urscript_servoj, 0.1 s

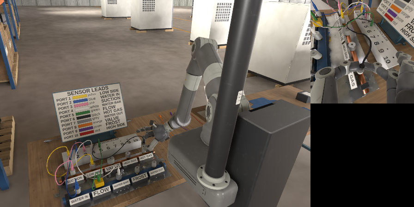R joints 29 67 10 113 80 48 -106, 555 52 100, 36 68 -64, 90 -43 6, 7, tips 0 -18 157, 30 102 173, 0 12 160, -30 102 173. Torso joints 982. Base. Camera -364 541 898, 76 -47 -45, -51 -86 3
servoj([0.5015, 1.1651, 0.1708, 1.9670, 1.3995, 0.8348, -1.8551])
rq_move(244)
set_thumb([0.000, -0.018, 0.157])
set_index([0.030, 0.102, 0.173])
set_middle([0.000, 0.012, 0.160])
set_ring([-0.030, 0.102, 0.173])
set_torso([0.982])
set_base([0.000, 0.000, 0.0000])

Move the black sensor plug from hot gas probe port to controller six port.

servoj([0.4991, 1.1358, 0.1707, 1.9867, 1.3943, 0.8334, -1.8406])
rq_move(255)
set_thumb([0.000, -0.003, 0.149])
set_index([0.030, 0.097, 0.175])
set_middle([0.000, -0.012, 0.144])
set_ring([-0.030, 0.098, 0.175])
set_base([0.000, 0.000, 0.0002])
